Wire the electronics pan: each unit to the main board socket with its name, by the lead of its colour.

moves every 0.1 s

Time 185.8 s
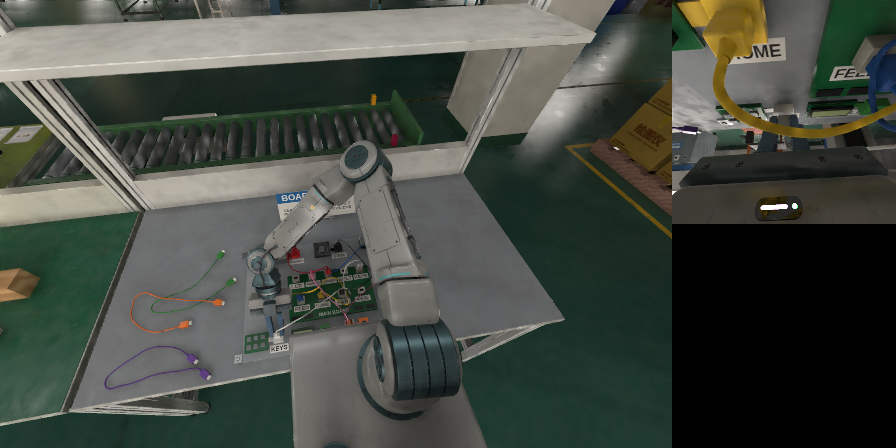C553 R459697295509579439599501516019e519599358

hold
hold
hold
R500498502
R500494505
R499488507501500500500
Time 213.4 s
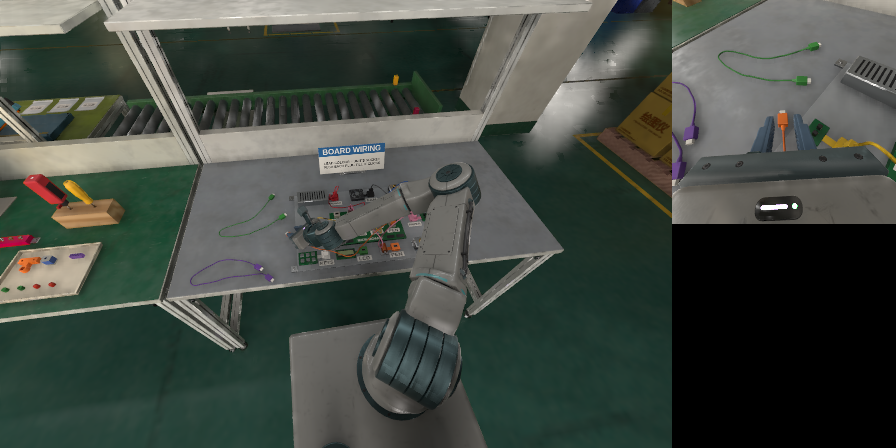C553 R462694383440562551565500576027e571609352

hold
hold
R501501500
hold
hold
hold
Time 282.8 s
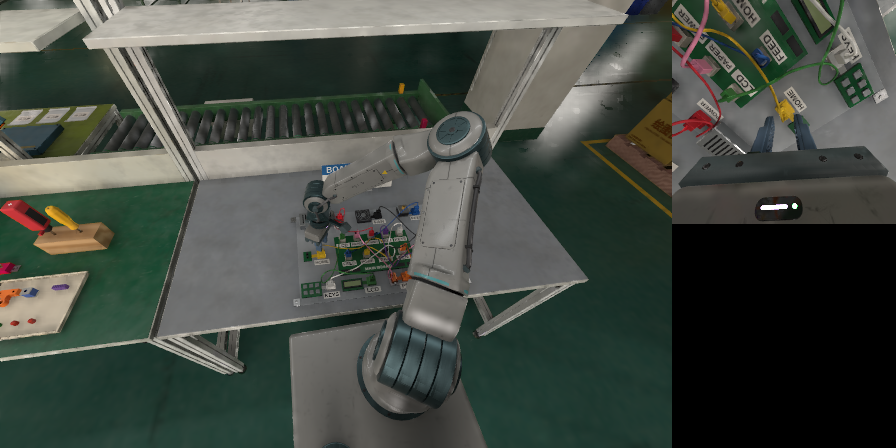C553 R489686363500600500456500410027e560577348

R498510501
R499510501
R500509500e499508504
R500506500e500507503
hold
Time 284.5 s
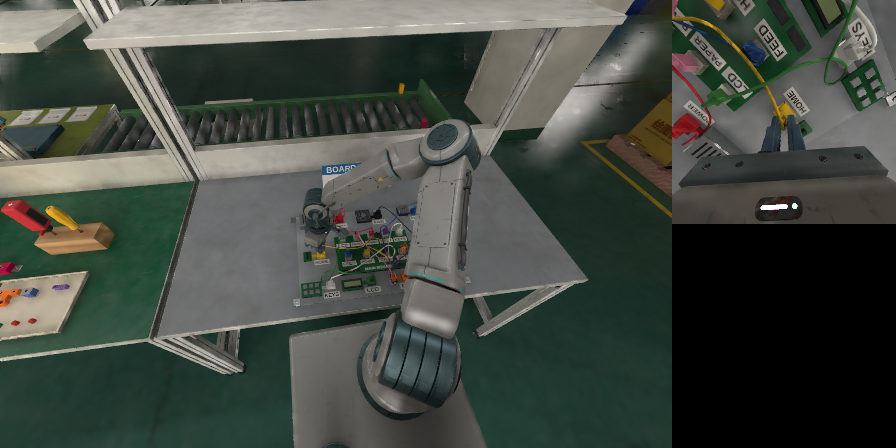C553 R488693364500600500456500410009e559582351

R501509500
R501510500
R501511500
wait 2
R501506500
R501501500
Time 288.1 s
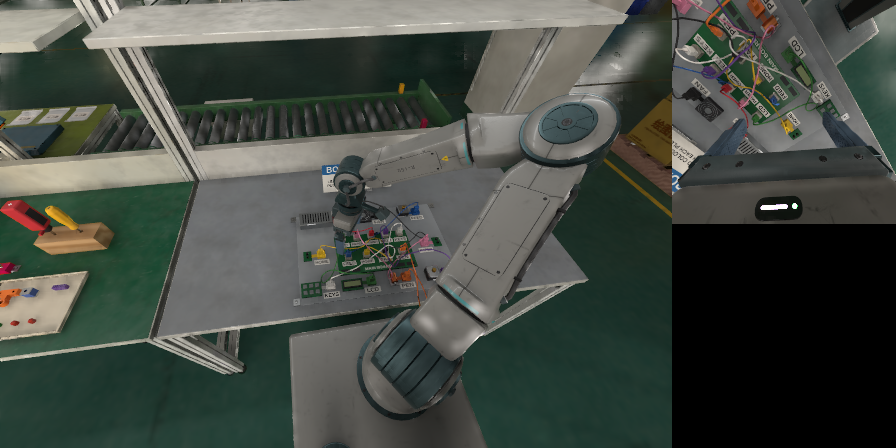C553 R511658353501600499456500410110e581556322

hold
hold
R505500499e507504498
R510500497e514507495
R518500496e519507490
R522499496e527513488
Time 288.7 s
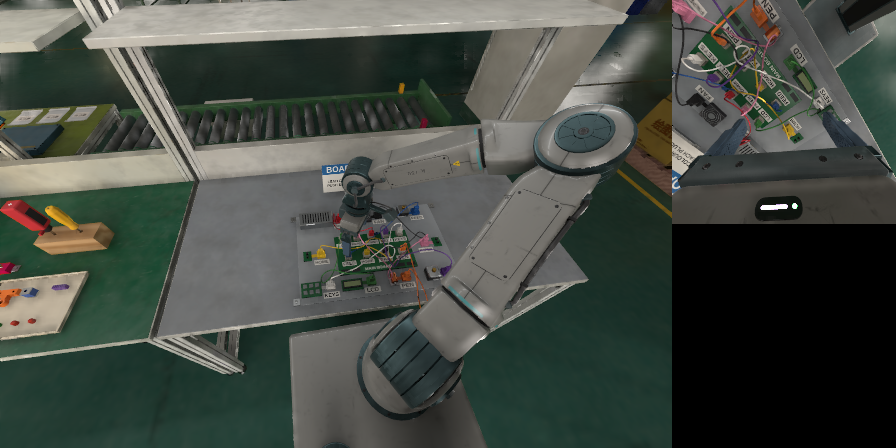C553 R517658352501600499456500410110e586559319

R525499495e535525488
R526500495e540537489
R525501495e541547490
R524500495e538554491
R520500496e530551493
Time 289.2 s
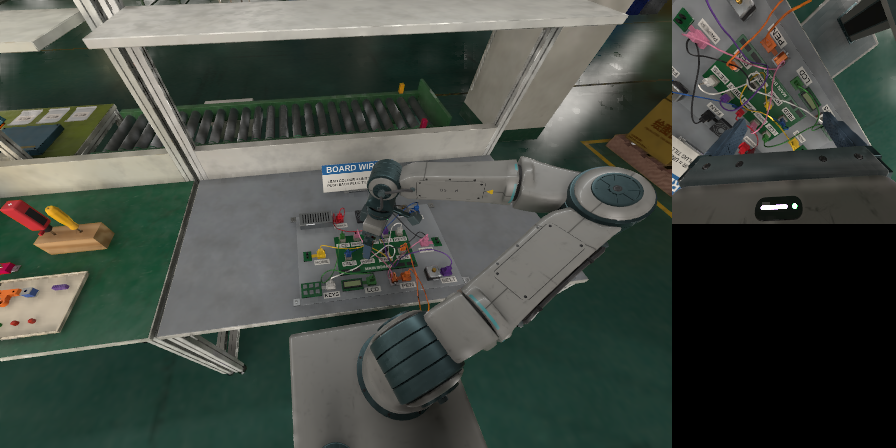C553 R530658349500600499456499410110e607580313

R515500498e521543495
R509500499e513531497
R505500499e507519499
R502500499e503509500
Re501505501
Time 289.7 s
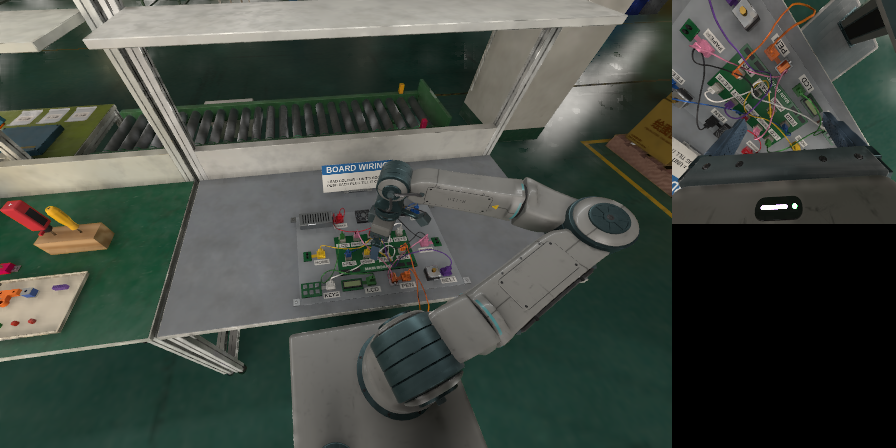C553 R534658348500600499456499410110e614595311

R500500500501500500500
hold
hold
hold
hold
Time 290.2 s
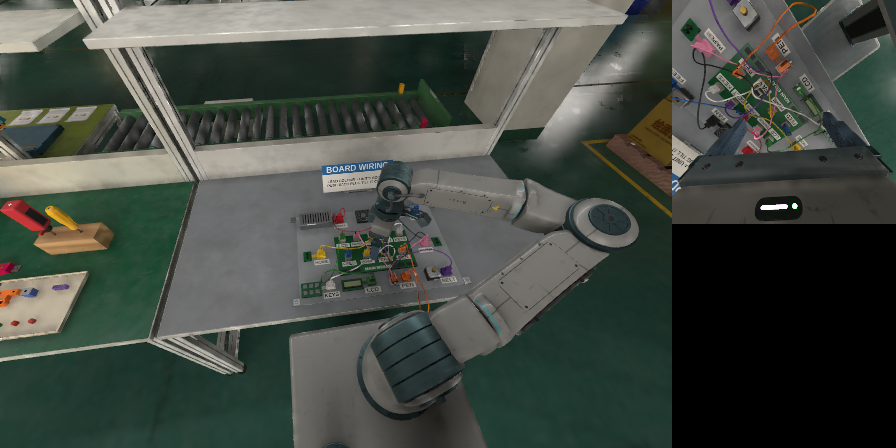C553 R534658348500600500456500410110e614596311

hold
hold
hold
hold
hold
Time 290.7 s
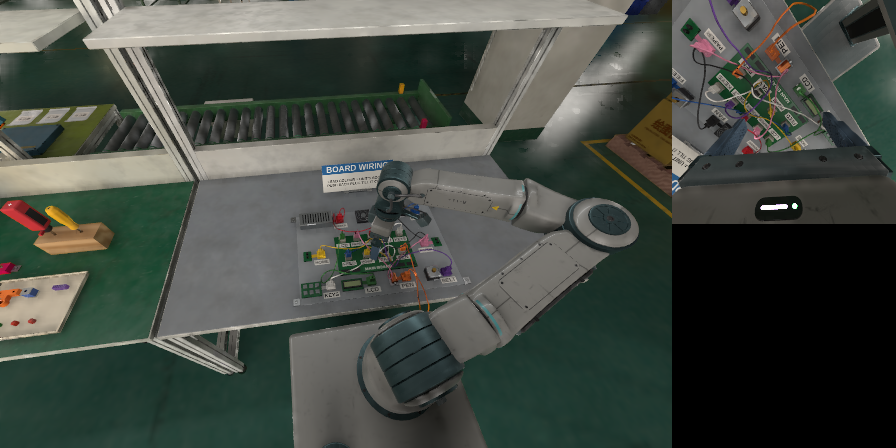C553 R534658348500600500456500410110e614596311

done
